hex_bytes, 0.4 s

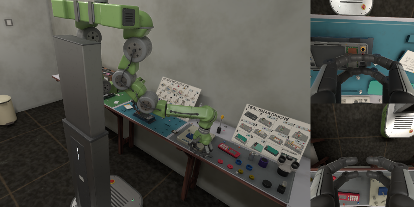R 294 708 833, 0 100 0, -77 0 63, 18, tips 18 -17 131, 18 17 131, -18 17 130, -18 -17 130. L -79 778 1398, 1 100 2, -77 0 64, 0, tips 19 6 127, 18 -6 127, -18 -6 130, -18 6 130. Base. Camera 807, 3 45 89, 100 -7 0

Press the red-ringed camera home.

7F3801804800800800DC58008008008008008008008008008008008007EB82667F807806837FFF80086E81D80078183680077C83A80088E839800800800
